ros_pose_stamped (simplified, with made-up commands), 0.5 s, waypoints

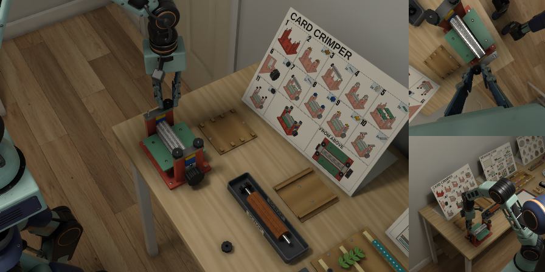R 480 16 143, 0 1 -100, -91 42 0, 24. Base. Camera 63 -766 1104, 35 51 -78, 83 -56 1
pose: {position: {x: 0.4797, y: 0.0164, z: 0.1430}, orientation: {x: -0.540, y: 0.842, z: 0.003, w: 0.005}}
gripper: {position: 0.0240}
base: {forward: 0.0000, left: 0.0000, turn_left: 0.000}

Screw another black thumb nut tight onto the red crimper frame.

pose: {position: {x: 0.4791, y: 0.0157, z: 0.1430}, orientation: {x: -0.404, y: 0.915, z: 0.001, w: 0.002}}
gripper: {position: 0.0000}
base: {forward: 0.0000, left: -0.0001, turn_left: 0.000}
